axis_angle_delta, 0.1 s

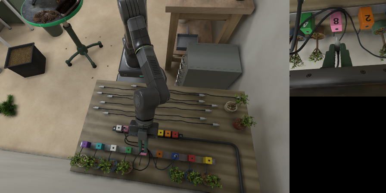R 741 166 104, 70 -1 -71, 1 100 0, 10. Base. Camera 785 221 740, -40 -11 -91, -11 99 -7

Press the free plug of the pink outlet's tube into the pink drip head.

position: -0.1 0.0 -0.9; rotation: 0.86 0.13 -0.49 0.1; gripper: 0.0
base: 0.0 0.0 0.0
